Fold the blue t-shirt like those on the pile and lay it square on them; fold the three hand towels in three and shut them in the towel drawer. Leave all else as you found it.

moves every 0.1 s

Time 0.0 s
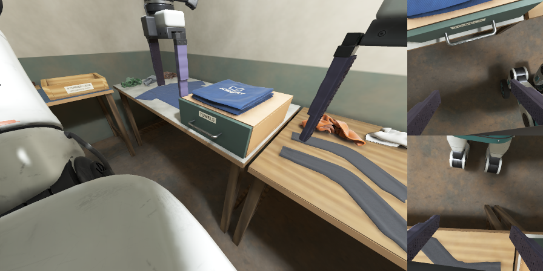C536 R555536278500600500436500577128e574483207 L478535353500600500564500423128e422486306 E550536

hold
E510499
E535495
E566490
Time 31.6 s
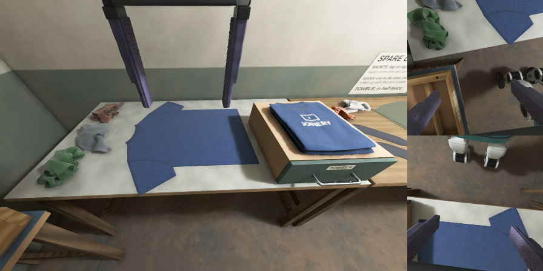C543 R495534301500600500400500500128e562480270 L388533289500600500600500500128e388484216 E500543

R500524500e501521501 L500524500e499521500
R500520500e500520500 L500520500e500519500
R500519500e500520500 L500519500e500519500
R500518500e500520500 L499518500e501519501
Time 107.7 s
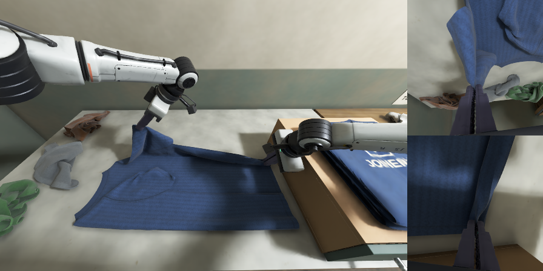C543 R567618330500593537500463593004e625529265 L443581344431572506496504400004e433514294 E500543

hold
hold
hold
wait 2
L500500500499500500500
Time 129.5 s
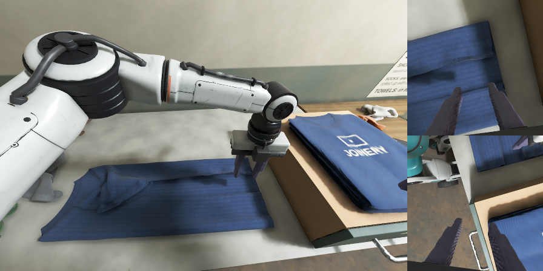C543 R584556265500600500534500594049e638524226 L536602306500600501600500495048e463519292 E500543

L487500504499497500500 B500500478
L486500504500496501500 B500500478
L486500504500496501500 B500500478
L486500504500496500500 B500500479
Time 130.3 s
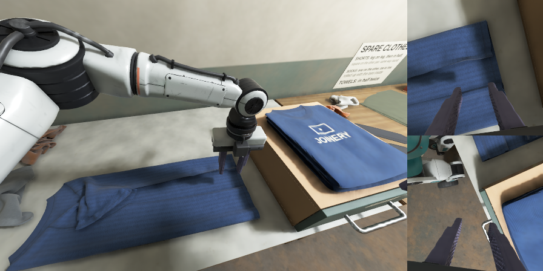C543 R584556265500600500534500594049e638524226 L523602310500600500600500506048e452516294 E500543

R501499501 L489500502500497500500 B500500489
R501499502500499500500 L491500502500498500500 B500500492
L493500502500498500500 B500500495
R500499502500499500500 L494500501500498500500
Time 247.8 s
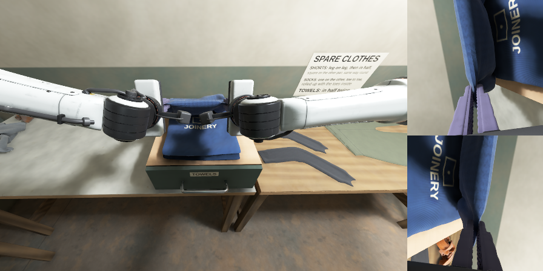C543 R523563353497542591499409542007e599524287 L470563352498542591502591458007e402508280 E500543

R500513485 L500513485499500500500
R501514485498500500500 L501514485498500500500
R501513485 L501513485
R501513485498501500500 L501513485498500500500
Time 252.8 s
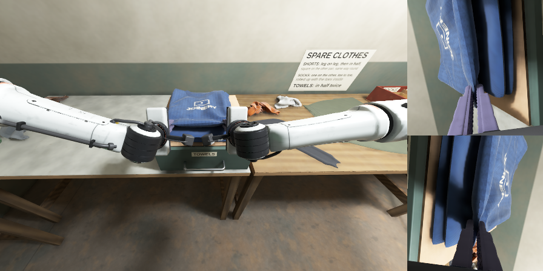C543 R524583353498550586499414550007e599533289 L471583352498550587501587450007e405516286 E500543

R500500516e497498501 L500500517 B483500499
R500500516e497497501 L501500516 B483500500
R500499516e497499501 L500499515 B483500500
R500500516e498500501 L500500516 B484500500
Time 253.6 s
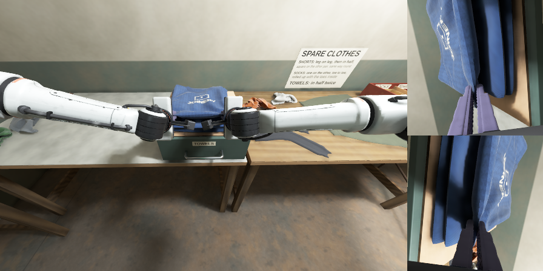C543 R524583368498550586499414550007e596533290 L471583366498550587501587450007e407518287 E500543

R500500515 L500500515 B484500500
R500500514 L500499515e505499502 B485500500
R500500514 L500500514e506498502 B485500500
R500500514 L500500513 B486500500
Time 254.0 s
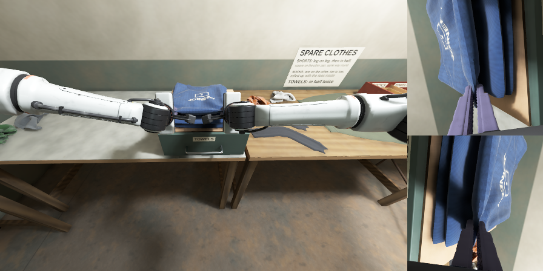C543 R524583374498550586499414550007e595533291 L471583373498550587501587450007e409518288 E500543

R500499513 L500499512 B487500500
R500500512 L501500512 B488500500
R500501511 L500500512 B488500500
R500500510 L500500511 B488500500
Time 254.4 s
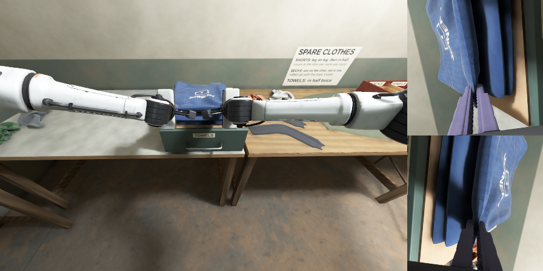C543 R524583379498550586499414550007e593534291 L471583378498550587501587450007e411519288 E500543

R500499509 L500500510 B489500500
R500500509 L500500509 B491500500
R500500509 L500500508 B492500500
R500500508 L500500507 B493500500
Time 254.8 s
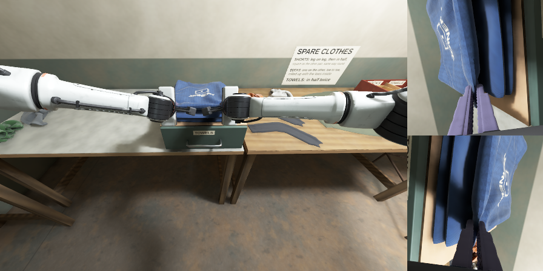C543 R524583384498550586499414550007e591534292 L471583382498550587501587450007e412520290 E500543

R500500506 L500500506 B493500499
R500500505 L500500505 B494500499
R500500504 L501500504 B495500500
R500500503 L500500504 B497500501
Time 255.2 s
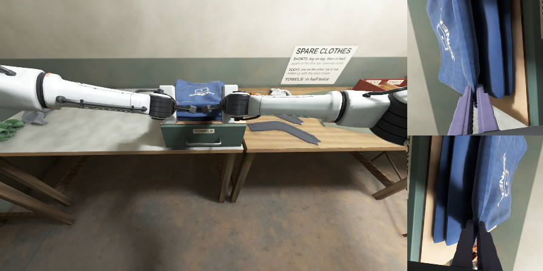C543 R524583387497550586499414550007e590534293 L471583385498550587501587450007e413520291 E500543

R500500502 B498500500
L500500501
hold
L500500500
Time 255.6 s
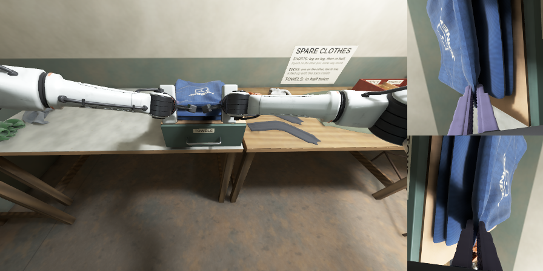C543 R524583387497550586499414550007e590534293 L471583386498550587501587450007e414520291 E500543

hold
hold
R500500498 L500500498
R501501496 L501501495
R501502493 L501502493
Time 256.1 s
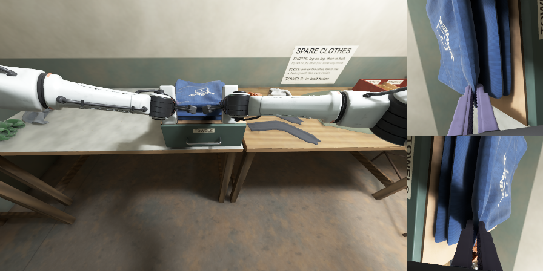C543 R524584386498550586499413550007e591534293 L471583384498550587501587450007e413520291 E500543

R501503491 L500503491
R501503490 L501503490
R501502491 L501503490
R501502492 L501502492
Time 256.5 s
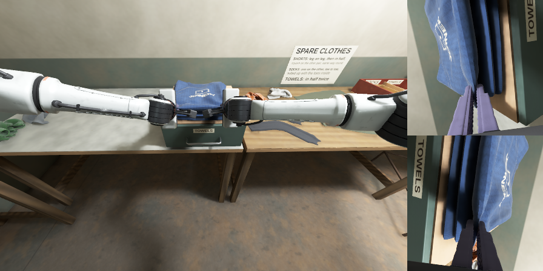C543 R525585382498550587499413550007e592535292 L471585380498550587501587450007e412521290 E500543

R501502494 L500502494
L500501497499500500500
hold
hold
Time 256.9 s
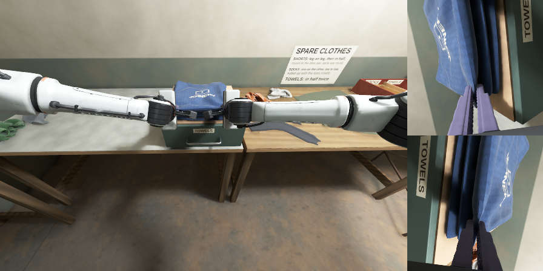C543 R525585381498550586499413550007e593535292 L471585379498550586501586450007e411521290 E500543

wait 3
L500501499
hold
L500501500
hold
hold
R500500500500500500519 L500500500500500500519
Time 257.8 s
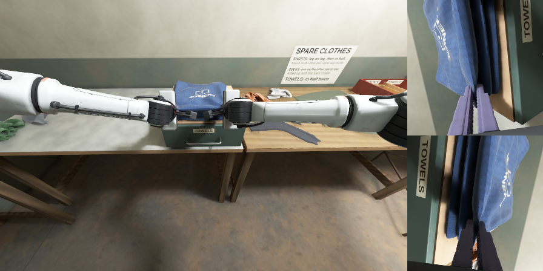C543 R525585381498550587499413550007e593535292 L471585379498550586501587450007e412521290 E500543

hold
hold
hold
hold
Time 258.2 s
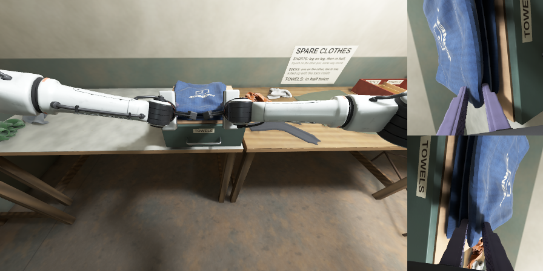C543 R525585381498550586499413550026e593535292 L471585379498550586501586450026e412521290 E500543

hold
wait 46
R500499497 L500499497
R500498493 L500498493
R500496490 L500497490
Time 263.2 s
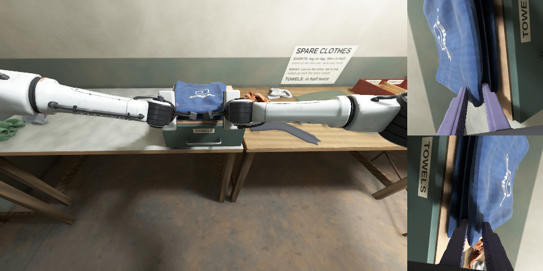C543 R525585379497550586499414550026e594535291 L471585378498550586501586450026e411521290 E500543

R500496488 L501496487
R500496486 L501496487
R501496486 L500496487e498493497
R501496487 L500496486
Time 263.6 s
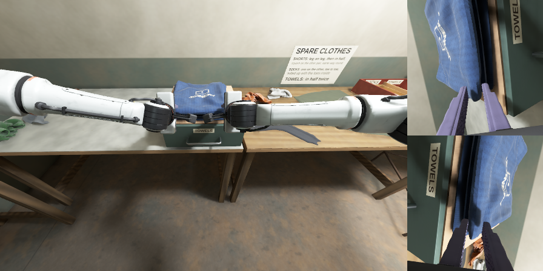C543 R525583373497550587499413550026e596534290 L472583372498550587501587450026e409519288 E500543

R500497487 L500497486
R500498489 L500497490
R500498493 L500498493
R500499497
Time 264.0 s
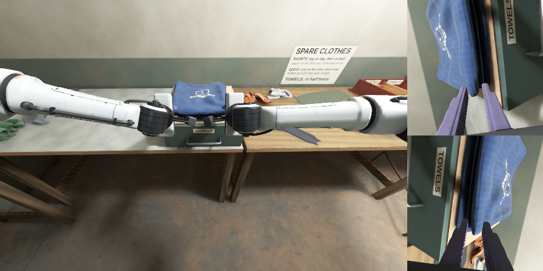C543 R525582369497550587499413550026e597533289 L472582367498550587501587450026e408517287 E500543

R500500499 L500500499
hold
hold
R499501493501500500503 L497495496498500500503
R498501485503500500509 L494490491496500500509
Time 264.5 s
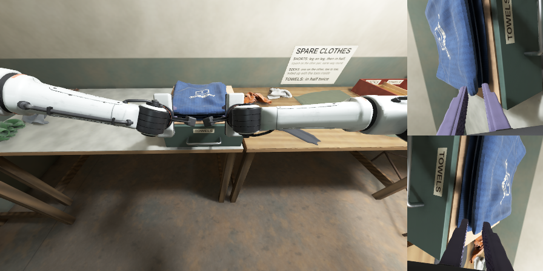C543 R525582367497550587499413550026e598533289 L471581366498551586501586449026e407517286 E500543

R497502476504500500500e500502500 L490484487494500500500
R497503470505501500514e498503501 L487480484492500500515
R496504468506501500500 L485478482492501500500
R496504467506501500506 L485479482492501500506
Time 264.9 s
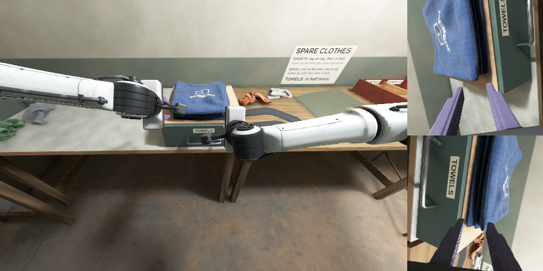C543 R523583355498543590499410543041e597535290 L466572359498560580501580440041e400510279 E500543

R496503467505501500500e489498505 L486478483491500500500
R496504469505501500503e479480508 L487479483491500500503e487485481
R497503476504501500500e477476508 L489483486493500500500e490487485
R499501483503501500500e481484505 L491488490495500500500
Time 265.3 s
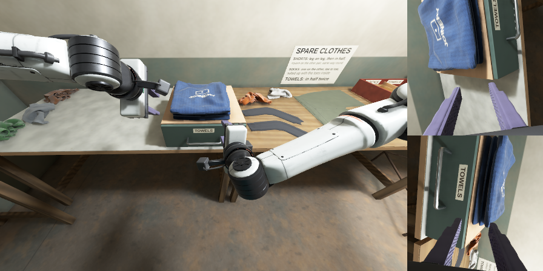C543 R521584342498535594500406535050e590530292 L460564352499569572501572431050e394504271 E500543

R500502491e489492503
R500500498500500499500 L499498500
L500500500
R500501500
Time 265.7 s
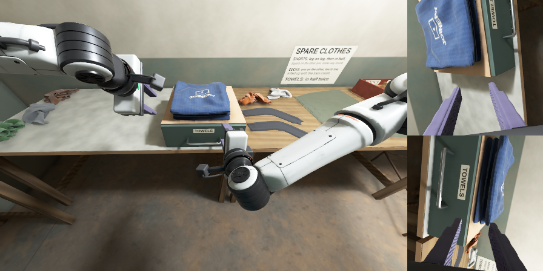C543 R521585339499534594499406534050e587528293 L459562351499571571501571429050e393504270 E500543

hold
hold
R506498498498500500500 L501505496501503499500
R514495495496500500500 L503511491503506499500
R521492492494500500500 L505516487506509499500
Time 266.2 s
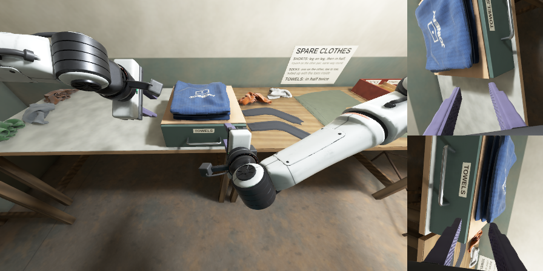C543 R524584338499537593499407537050e591527291 L459565349503569572498572431050e391506269 E500543

R526491491492500500500 L507519484507511498500
R528491490491500500500 L509521484507512497500
R528491490491500500500 L510522487507512497500
R528491490491500500500 L510522489507512498500
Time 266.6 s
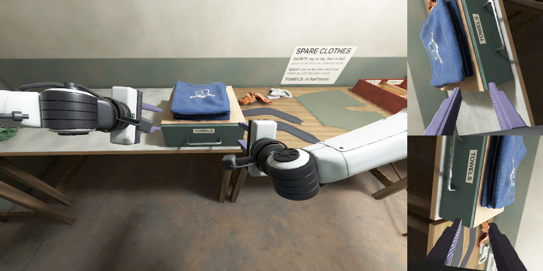C543 R536579334499549587499413549050e608521281 L463574343518560577490580440050e382516265 E500543

R527491490491500500500 L511522490507513498500
R526492490491501499500 L512522492507513497500
R525492490491501499500e526493468 L512522493507512497500
R525492490491500500500e524495466 L512522495507512498500e494522494
